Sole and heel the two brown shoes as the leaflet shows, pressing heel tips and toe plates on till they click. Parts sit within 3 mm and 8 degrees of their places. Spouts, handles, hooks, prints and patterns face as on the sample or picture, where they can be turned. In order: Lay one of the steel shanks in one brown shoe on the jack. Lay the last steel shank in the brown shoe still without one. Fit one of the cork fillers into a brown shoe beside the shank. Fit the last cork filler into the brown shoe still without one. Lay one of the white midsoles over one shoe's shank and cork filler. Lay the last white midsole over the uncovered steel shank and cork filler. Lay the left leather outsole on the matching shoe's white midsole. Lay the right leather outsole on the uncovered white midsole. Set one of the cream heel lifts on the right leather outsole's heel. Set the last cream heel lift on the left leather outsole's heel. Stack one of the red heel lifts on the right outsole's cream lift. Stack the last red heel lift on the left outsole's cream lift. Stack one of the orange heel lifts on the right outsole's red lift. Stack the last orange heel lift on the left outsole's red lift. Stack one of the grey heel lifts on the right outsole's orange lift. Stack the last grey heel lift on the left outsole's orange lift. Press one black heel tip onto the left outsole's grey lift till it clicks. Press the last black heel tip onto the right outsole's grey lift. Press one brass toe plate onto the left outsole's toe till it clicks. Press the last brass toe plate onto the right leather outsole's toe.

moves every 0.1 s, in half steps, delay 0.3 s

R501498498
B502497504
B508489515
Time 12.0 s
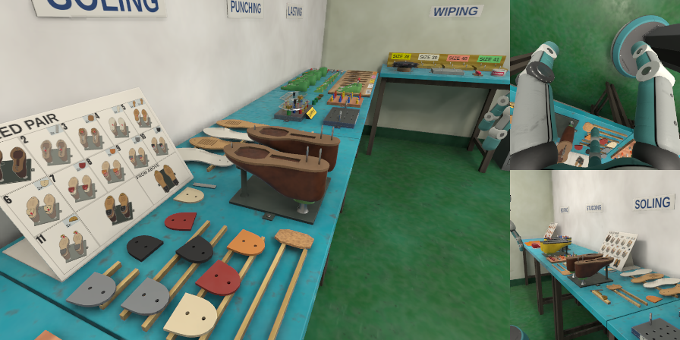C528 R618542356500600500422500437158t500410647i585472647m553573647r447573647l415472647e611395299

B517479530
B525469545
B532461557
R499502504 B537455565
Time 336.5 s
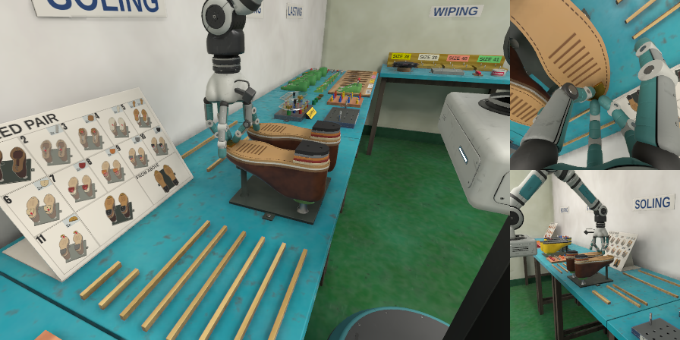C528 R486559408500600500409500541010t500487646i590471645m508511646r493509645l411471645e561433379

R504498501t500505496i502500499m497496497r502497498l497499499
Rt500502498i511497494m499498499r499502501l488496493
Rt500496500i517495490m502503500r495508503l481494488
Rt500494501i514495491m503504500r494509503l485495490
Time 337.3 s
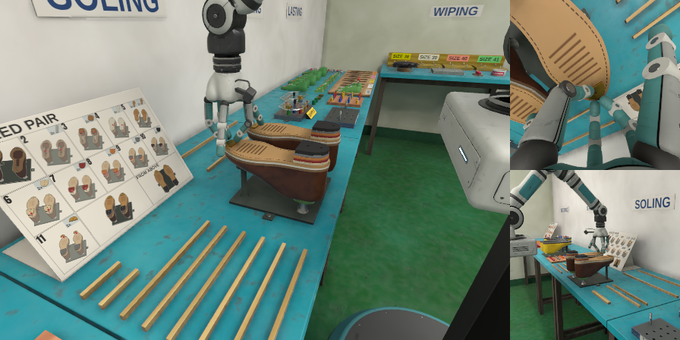C528 R486558408499600500409499541017t500483646i605466636m510514646r490513646l394466635e562433379

hold
R502494501
R502486501
R504472498
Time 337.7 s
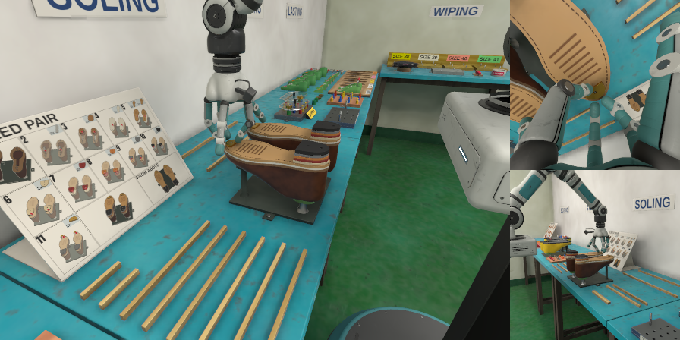C528 R486558408499600500409499541022t500481646i613464629m511516647r489515647l388463630e562433379

R506458495t500498500m501501500r499502500
R508450486t500495500m503504500r497505500
R513448475t500492500m505507500r495507500
R520452458t500490500m507509500r494509500
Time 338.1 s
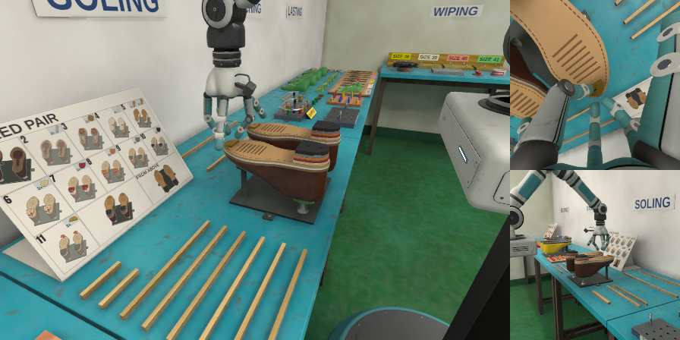C528 R486555407499600500409499541022t500481646i613464629m511516647r489515647l388463629e563432379

R526456442t500489500m507509500r493509500
R531460432t500488500m507510500r493510500
R533464425t500488500m507510500r493510500
R534466421t500489500m507510500r493510500
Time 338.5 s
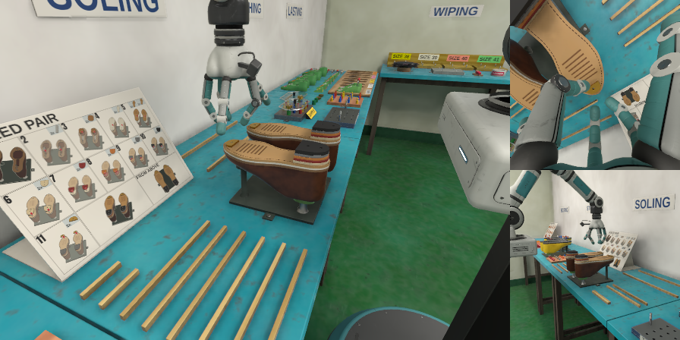C528 R489544400499600500409499541040t500472646i613464629m516523647r484523647l388463629e570427374

R536468418t500489500m507510500r493510500
R536468418t500489500m507510500r493510500
R537466421t500490500m507509500r494509500
R532470430498500499500
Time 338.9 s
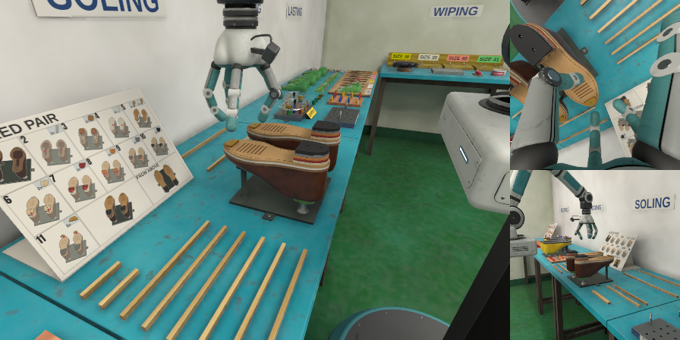C528 R495537384499600500409499541068t500457646i613464629m524534647r475534647l388463629e580421367

R527476441
R519484459
R512488476
hold
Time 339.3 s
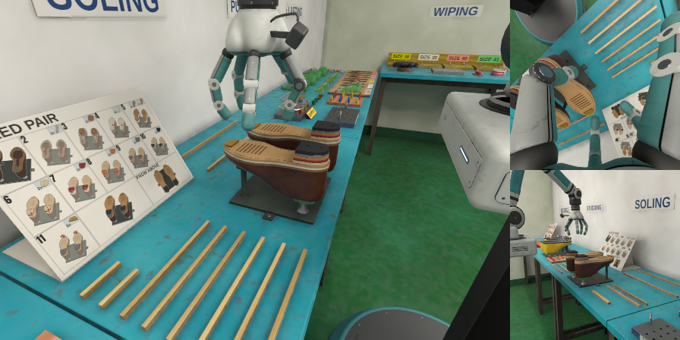C528 R502531369499600500409499541090t500447646i613464629m531543647r469543647l388463629e590417362

R503498500
R502498501
hold
hold
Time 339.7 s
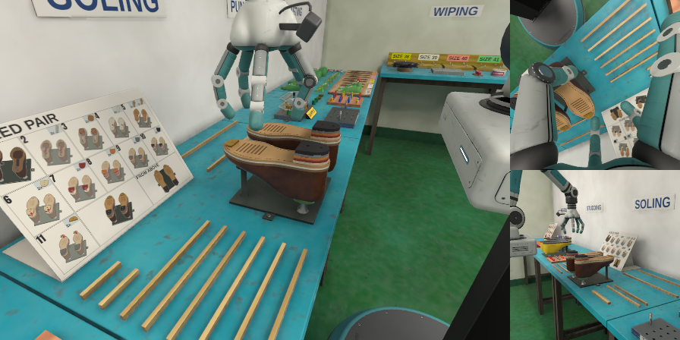C528 R504529363500600500409500541093t500446646i613464629m532544647r468544647l388463629e594417360

hold
hold
hold
hold
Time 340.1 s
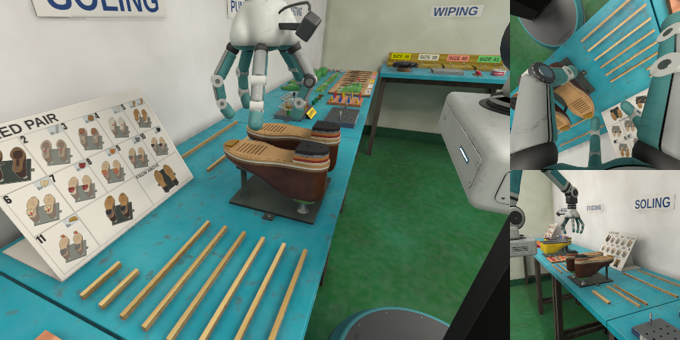C528 R504529363500600500409500541093t500446646i613464629m532544647r468544647l388463629e593417360

hold
hold
hold
hold
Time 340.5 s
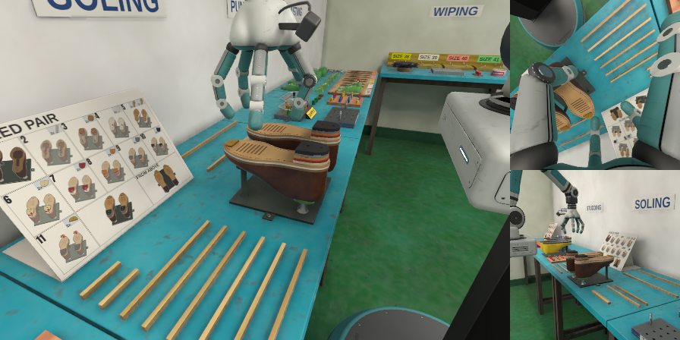C528 R504529363500600500409500541093t500446646i613464629m532544647r468544647l388463629e593417360

done
